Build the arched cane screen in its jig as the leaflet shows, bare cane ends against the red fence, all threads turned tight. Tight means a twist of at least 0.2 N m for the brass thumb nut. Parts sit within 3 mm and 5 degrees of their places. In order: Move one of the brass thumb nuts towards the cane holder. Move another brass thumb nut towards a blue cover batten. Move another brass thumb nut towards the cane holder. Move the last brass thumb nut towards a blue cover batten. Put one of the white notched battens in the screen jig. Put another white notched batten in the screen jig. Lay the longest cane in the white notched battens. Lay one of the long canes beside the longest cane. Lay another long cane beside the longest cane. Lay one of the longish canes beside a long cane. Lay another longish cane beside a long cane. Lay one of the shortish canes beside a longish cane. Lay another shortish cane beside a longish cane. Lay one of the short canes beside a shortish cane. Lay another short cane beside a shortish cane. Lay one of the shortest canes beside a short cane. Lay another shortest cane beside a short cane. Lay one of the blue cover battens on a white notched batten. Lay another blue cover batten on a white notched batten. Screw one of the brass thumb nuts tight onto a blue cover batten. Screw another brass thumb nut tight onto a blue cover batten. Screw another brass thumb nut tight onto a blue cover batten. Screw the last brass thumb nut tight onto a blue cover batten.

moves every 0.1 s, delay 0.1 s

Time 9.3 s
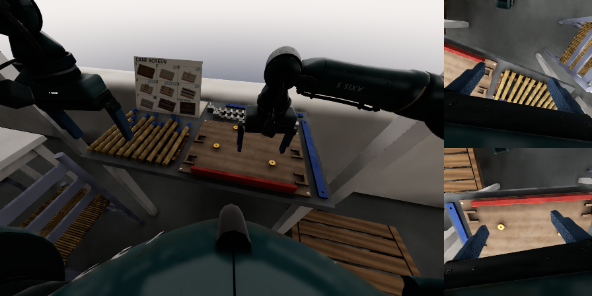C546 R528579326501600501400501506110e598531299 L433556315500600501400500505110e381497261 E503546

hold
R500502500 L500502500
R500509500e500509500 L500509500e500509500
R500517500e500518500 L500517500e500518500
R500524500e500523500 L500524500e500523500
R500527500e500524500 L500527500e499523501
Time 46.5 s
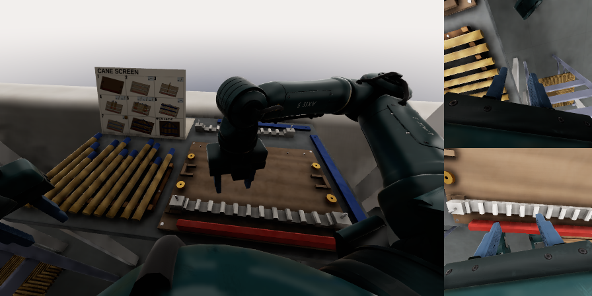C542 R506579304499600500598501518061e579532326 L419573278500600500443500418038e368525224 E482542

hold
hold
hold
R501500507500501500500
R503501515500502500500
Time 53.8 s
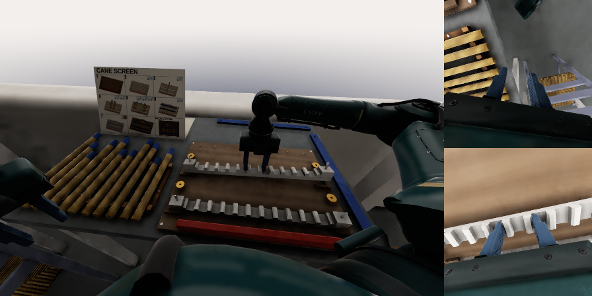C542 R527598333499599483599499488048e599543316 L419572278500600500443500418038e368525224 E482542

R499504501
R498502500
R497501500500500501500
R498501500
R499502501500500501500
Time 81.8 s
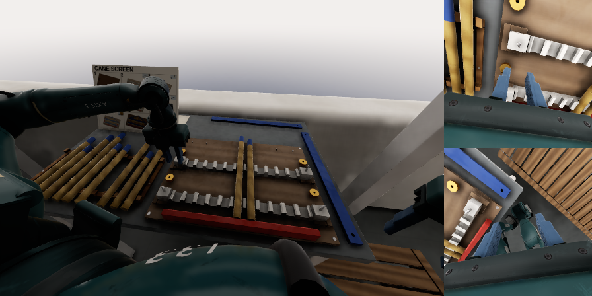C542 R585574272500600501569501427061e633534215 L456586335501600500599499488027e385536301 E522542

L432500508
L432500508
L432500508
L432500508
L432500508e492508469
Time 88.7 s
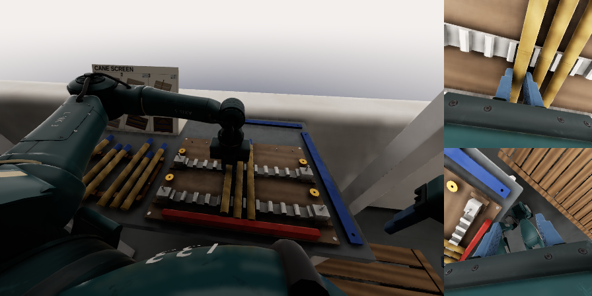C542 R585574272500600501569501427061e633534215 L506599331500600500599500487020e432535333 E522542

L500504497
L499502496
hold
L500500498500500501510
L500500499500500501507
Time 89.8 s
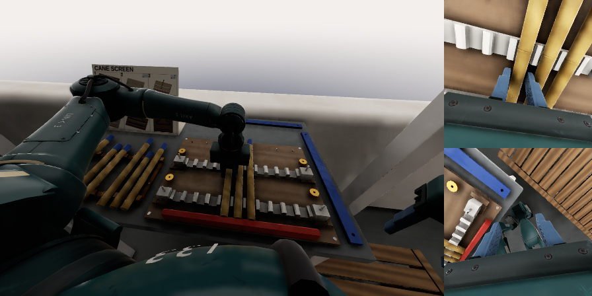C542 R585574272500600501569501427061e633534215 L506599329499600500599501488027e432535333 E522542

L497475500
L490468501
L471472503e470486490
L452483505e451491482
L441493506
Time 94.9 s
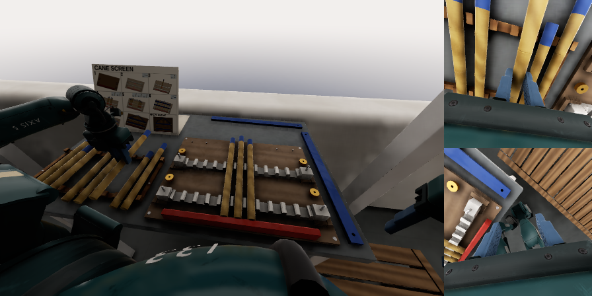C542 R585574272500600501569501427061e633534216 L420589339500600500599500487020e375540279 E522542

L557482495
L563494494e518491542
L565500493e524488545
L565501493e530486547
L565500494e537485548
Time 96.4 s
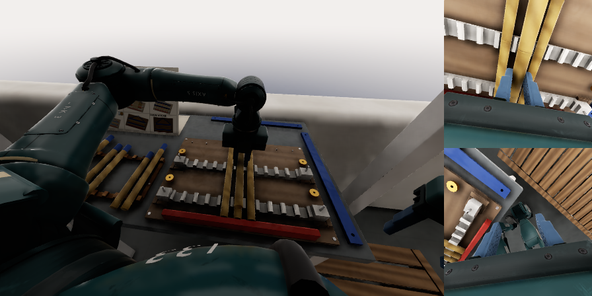C542 R585574272500600501569501427061e633534215 L521585328499600500599501487020e447527334 E522542

L541518497
L524519499
L509515501
L502509501
hold
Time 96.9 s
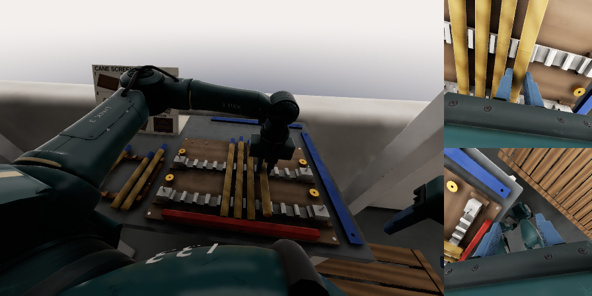C542 R585574272500600501569501427061e633534215 L533593327500600500599500487020e459532334 E522542

hold
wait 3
L499500501
hold
L499500500
hold
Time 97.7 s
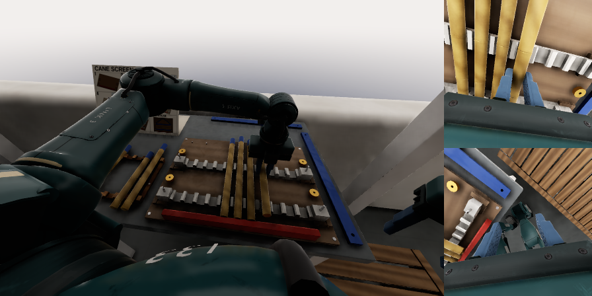C542 R585574272500600501569501427061e633534215 L533593328500600500599500487020e458532334 E522542

hold
L501504500
L501509499499500500500
L501514499
L500514499
L500511499
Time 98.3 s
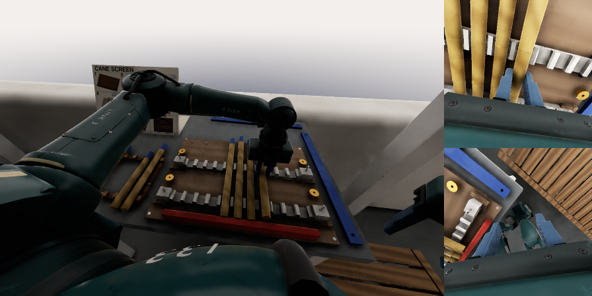C542 R585574272500600501569501427061e633534215 L533597327500600499599500487020e459534334 E522542

L500508498
L500505497
L500502496
L499500496
L499500498500500500510
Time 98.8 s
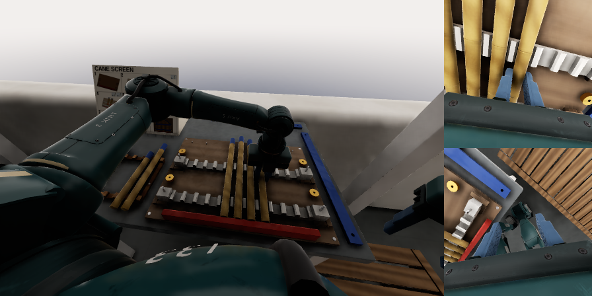C542 R585574272500600501569501427061e633534215 L533600326500600500599500487020e459535334 E522542

L500500498500500500507
L500500499
hold
hold
hold
L500494500
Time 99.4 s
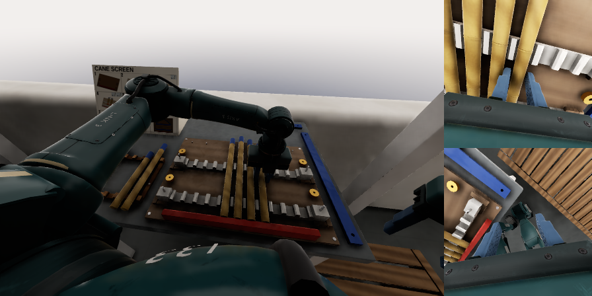C542 R585574272500600501569501427061e633534215 L533600326500600500599500487027e459535334 E522542

L499486500
L496473501
L488466502
L468472504
L448485506
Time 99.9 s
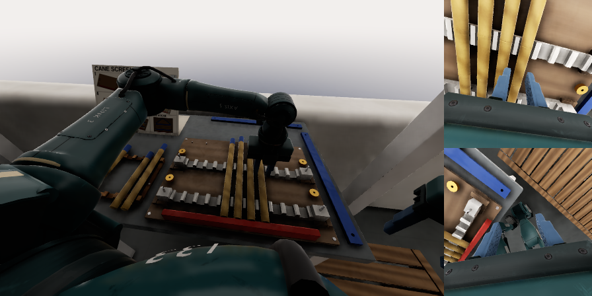C542 R585574272500600501569501427061e633534215 L529589326500600500599500487027e452529334 E522542

L437495508e438496495
L435498508e436497489
L435500507
L434500507
L434501507
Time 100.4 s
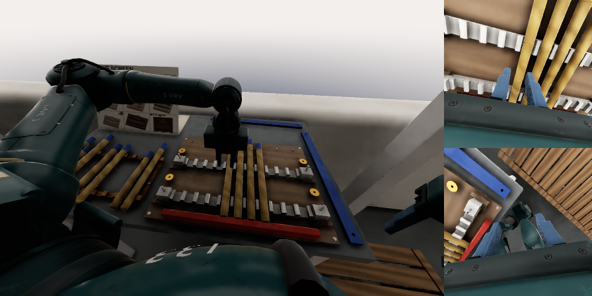C542 R585574272500600501569501427061e633534215 L497586330501600500599499487027e417529327 E522542

L435500508
L435500508
L435500508
L434500508
L435500508
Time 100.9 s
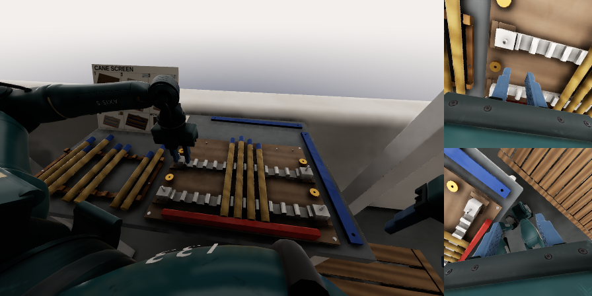C542 R585574272500600501569501427061e633534215 L462586334501600500599499487027e389535306 E522542

L435501508
L435501508
L435500508
L435499508
L435500508
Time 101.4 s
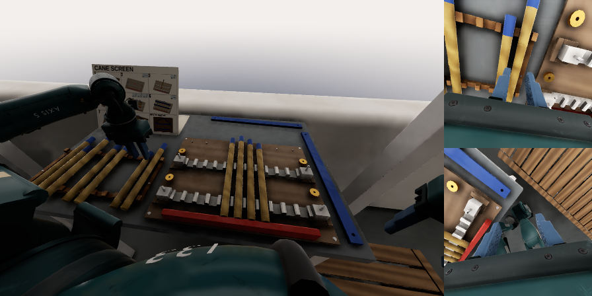C542 R585574272500600501569501427061e633534215 L428586338501600500599499487027e375540282 E522542

L436500508e493508472
L436500508e495508478
L436500509e497506484
L435500508e498503489
L437500508e499501494
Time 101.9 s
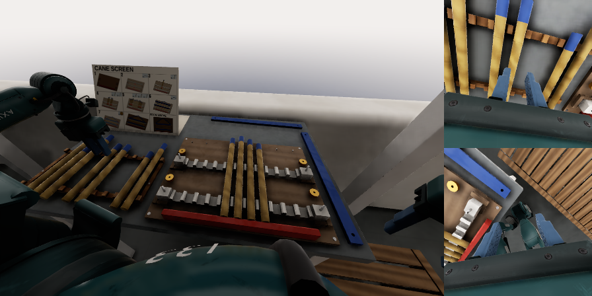C542 R585574272500600501569501427061e633534215 L393586343501600500599499487027e373544271 E522542

L444502507e500501500
L454503507
L469505505
L482506504
L493505502
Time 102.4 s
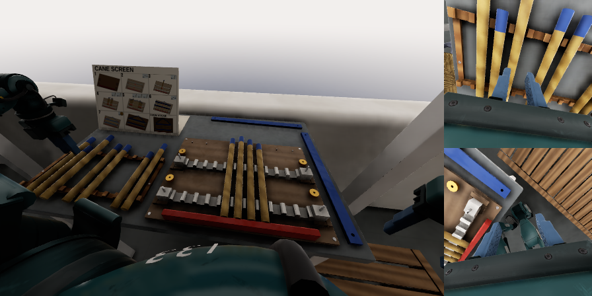C542 R585574272500600501569501427061e633534215 L369588345501600500599499487027e373543271 E522542

L498502501
hold
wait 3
L501500500
hold
L501500500
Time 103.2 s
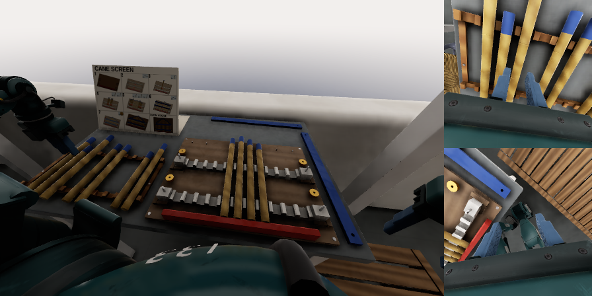C542 R585574272500600501569501427061e633534215 L368589346500600500599500487027e373543271 E522542

hold
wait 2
L500505500
L500511500500501500500
L500518500
L500523500
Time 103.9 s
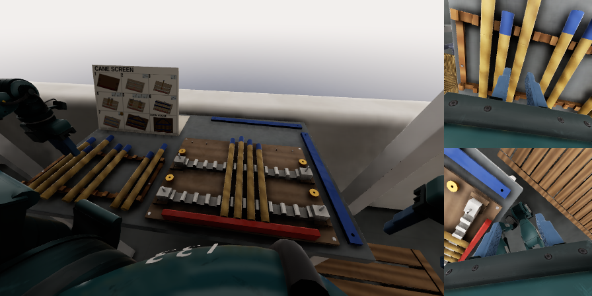C542 R585574272500600501569501427061e633534215 L369592346500600500599500487027e373543271 E522542

L500525499
L500522499
L500517500
L500513500
L500507500
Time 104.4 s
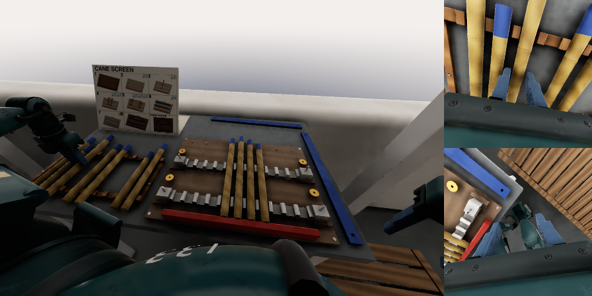C542 R585574272500600501569501427061e633534215 L369603346500600500599500487027e373543271 E522542

L500502500
hold
L500500500500500500473
hold
hold
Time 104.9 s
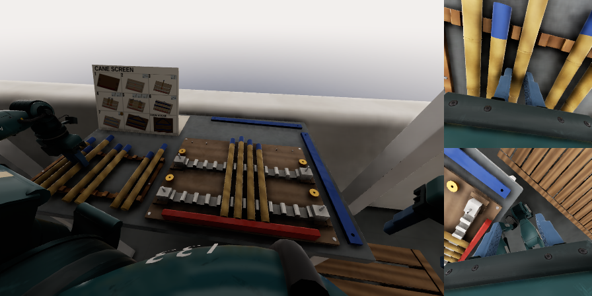C542 R585574272500600501569501427061e633534215 L369604346500600500599500487020e373543271 E522542

hold
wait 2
L500494500
L500486500
L502472500e500502498
L506462500e500502498
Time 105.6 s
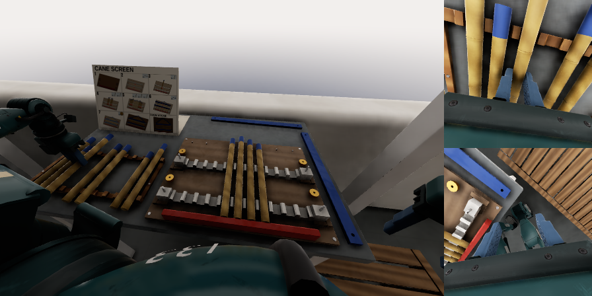C542 R585574272500600501569501427061e633534215 L369600345500600500599500487020e373543270 E522542

L523461498e500501499
L541468496e500500500
L555481495e501501504
L562494494500500500500
L565500493
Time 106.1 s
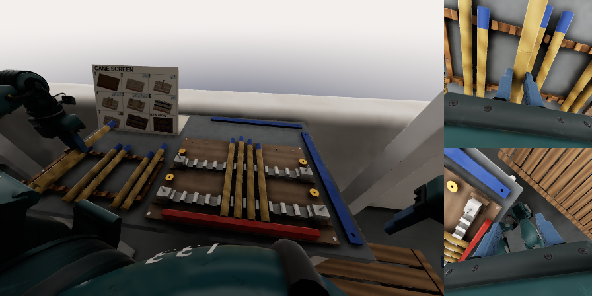C542 R585574272500600501569501427061e633534215 L387584344499600500599501487020e373543271 E522542

L565502492
L566501493
L566501493
L566501493
L565501493
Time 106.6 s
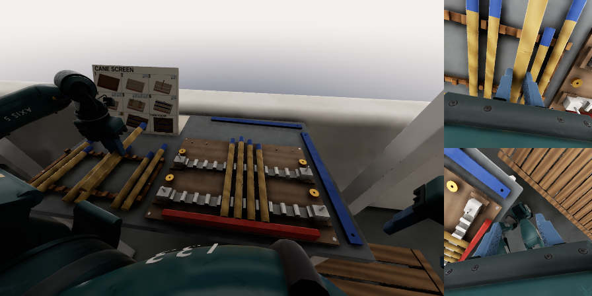C542 R585575272500600501569501427061e633534215 L421585340499600501599501487020e376540283 E522542

L566501493
L566501493
L566501493e530488547
L564500493e537485547
L564500494
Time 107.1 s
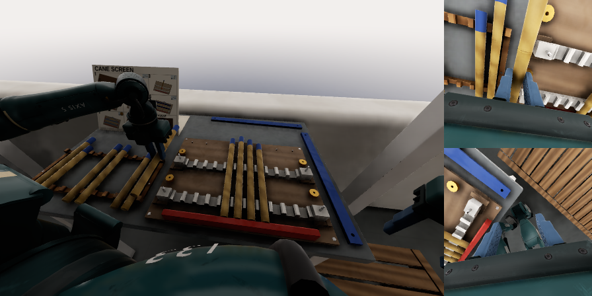C542 R585575272500600501569501427061e633535215 L456586336499600500599501487020e390535307 E522542

L564501494
L565501493
L562503493
L553511495e548496526
L540518497
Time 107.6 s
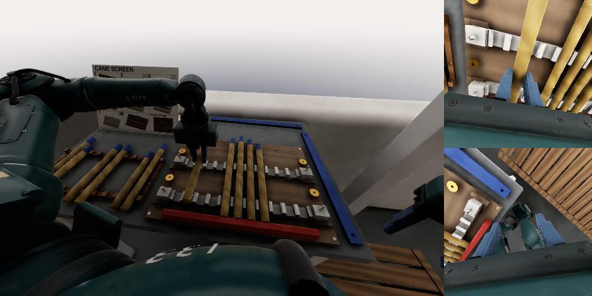C542 R585574272500600501569501427061e633534215 L489586332499600500599501487020e417530327 E522542

L523518498
L509515499
L501509501
hold
L500500500
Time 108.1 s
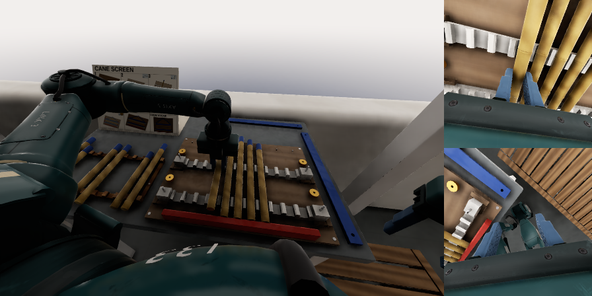C542 R585574272500600501569501427061e633534215 L498593332500600500599500487020e423532330 E522542

hold
L500500500
L500504501
L500508501500499500500
L500512501
L499513500
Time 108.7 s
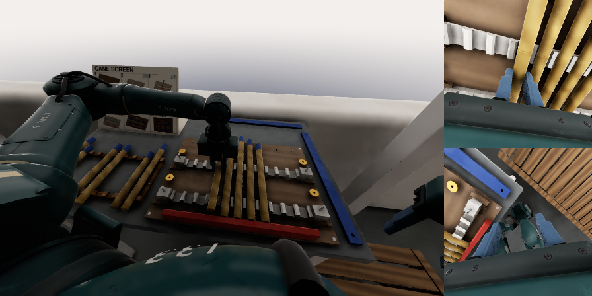C542 R585574272500600501569501427061e633534215 L498597332500600500599500488020e423534330 E522542

L499511499
L500508498
L500504497
L500502496
L499500497
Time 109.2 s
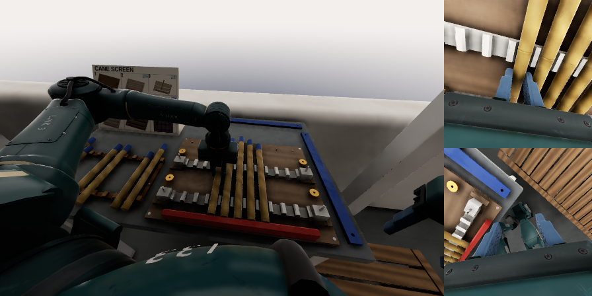C542 R585574272500600501569501427061e633534215 L497600331500600500599500487020e423536330 E522542

L500500498500500500510
L500500499500500500507
hold
hold
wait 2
L500495500
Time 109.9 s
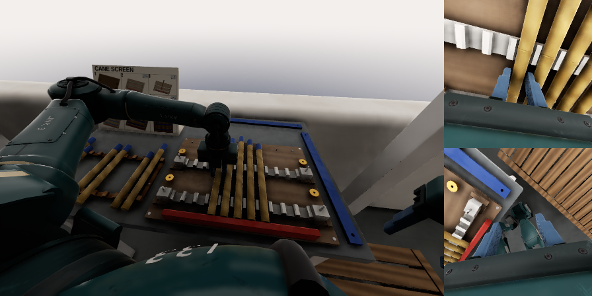C542 R585574272500600501569501427061e633534215 L497600331500600500599500487027e423536330 E522542

L499487500
L497475500
L491468501
L473473503
L453483505
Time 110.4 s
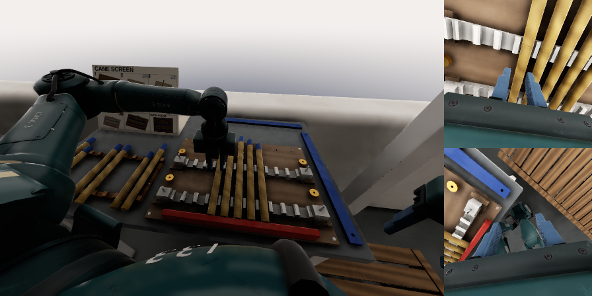C542 R585575272500600501569501427061e632534215 L492589331500600501599500487027e417531327 E522542

L442493505e447501469
L439498505e447504463
L440500505
L439500506499500500500
L439500506
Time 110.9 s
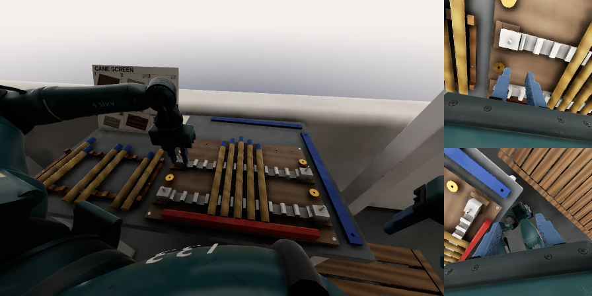C542 R585575272500600501569501427061e633534215 L461587334501600500599499487027e390535307 E522542

L441501505
L448503505
L458504504
L472506503
L484506502
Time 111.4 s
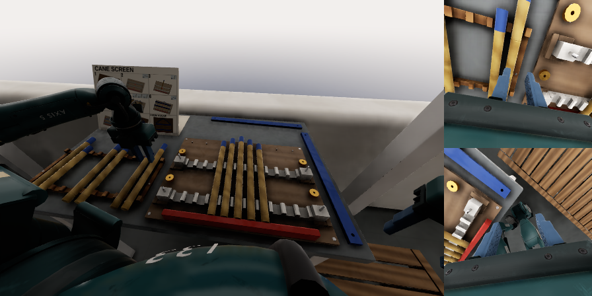C542 R585574272500600501569501427061e633535215 L436588336501600500599499487027e378539288 E522542

L493504501
L498502500
hold
hold
L501504500
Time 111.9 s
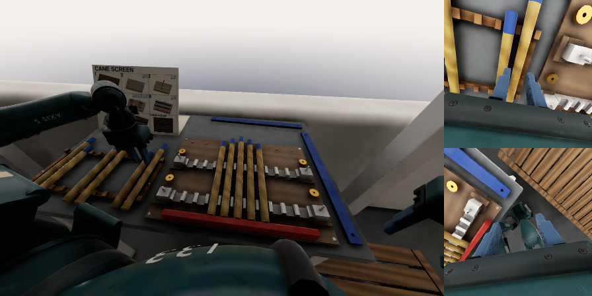C542 R585575272500600501569501427061e633534215 L434590336500600500599500487027e377539287 E522542

L502510500
L502517500500501500500
L502522501
L502524501
L501522501
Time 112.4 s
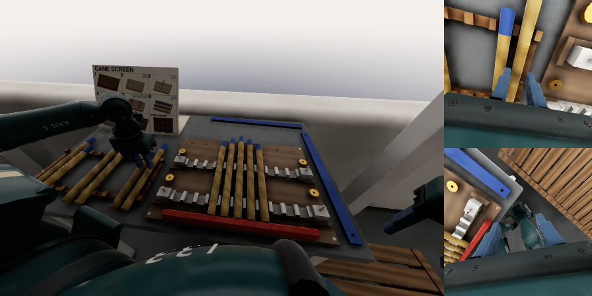C542 R585574272500600501569501427061e633534215 L435599337500600500599500487027e378540288 E522542

L500517500
L500512500
L500506500
hold
hold
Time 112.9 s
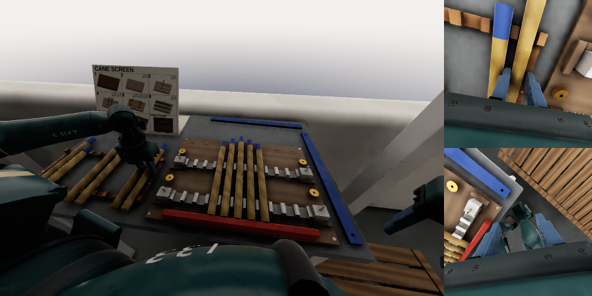C542 R585575272500600501569501427061e633534215 L435604337500600500599500487027e378540289 E522542

L500500500500500500473
hold
hold
hold
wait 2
L500493500
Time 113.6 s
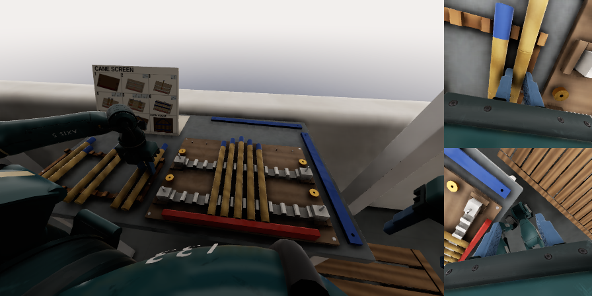C542 R585575272500600501569501427061e633534215 L435604337500600500599500487020e378540289 E522542

L501485500
L502471500
L507461499
L526462497
L546470496500500501500
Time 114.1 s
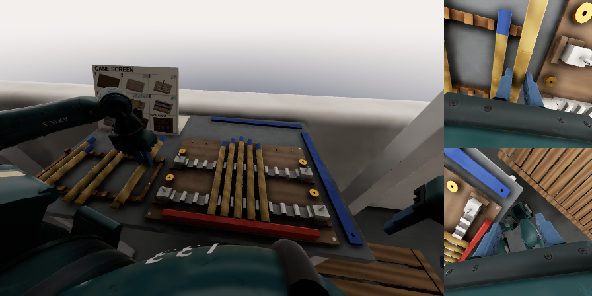C542 R585574272500600501569501427061e633535215 L440589336501600500599499487020e379539292 E522542

L560483495e530486547
L565495494e537484550
L566500494e542485548
L567501493e549488546
L567501493e555490542
